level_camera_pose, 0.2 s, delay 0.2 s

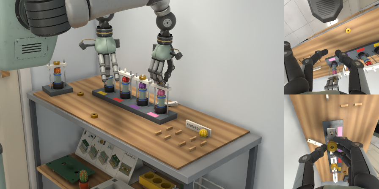R 84 565 1633, -4 100 0, -73 -3 -68, 25, tips 0 -21 145, 23 12 145, 0 22 147, -23 12 145. L -132 517 1544, 1 100 -3, -24 3 97, 18, tips 0 19 145, 23 -102 129, 0 -17 147, -23 -102 129. Base. Camera 1578, 0 36 93, 100 -1 0
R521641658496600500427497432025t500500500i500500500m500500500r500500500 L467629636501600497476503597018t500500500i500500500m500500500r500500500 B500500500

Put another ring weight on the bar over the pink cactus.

R521644658496600500427497432010t500509497i500500501m500486496r500499500 Lm500499500
